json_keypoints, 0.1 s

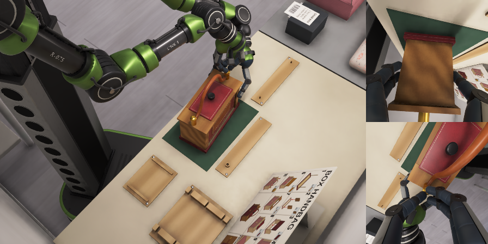R 455 180 986, -2 -1 -100, -96 -29 2, 0, tips 0 -9 146, 12 6 145, -12 6 145. L 455 182 871, -27 -76 -59, 94 -33 0, 96, tips 0 56 145, 12 -56 147, -12 -56 147. Base. Camera 551 -637 2039, -15 48 -86, 97 24 -4
{"right": {"points": [457.6, 181.9, 1105.7, 464.7, 183.0, 985.5, 445.6, 177.2, 986.0], "thumb": [0.0, -9.2, 145.6], "index": [11.5, 6.2, 145.2], "middle": [-11.5, 6.4, 145.2]}, "left": {"points": [487.8, 273.4, 941.3, 509.8, 162.7, 870.7, 400.9, 201.1, 870.9], "thumb": [0.0, 56.4, 145.5], "index": [11.5, -56.3, 146.7], "middle": [-11.5, -56.1, 147.0]}, "base": [0.0, 0.0, 0.000]}

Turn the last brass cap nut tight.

{"right": {"points": [457.4, 181.6, 1100.1, 465.5, 187.3, 980.1, 449.1, 175.5, 980.1], "thumb": [0.0, -8.9, 145.5], "index": [11.5, 6.3, 145.2], "middle": [-11.5, 6.8, 145.4]}, "left": {"points": [487.7, 273.6, 941.3, 502.5, 165.4, 870.8, 408.4, 198.6, 870.8], "thumb": [0.0, 47.8, 146.5], "index": [11.5, -48.4, 147.7], "middle": [-11.5, -48.2, 147.9]}, "base": [0.0, -0.2, 0.000]}
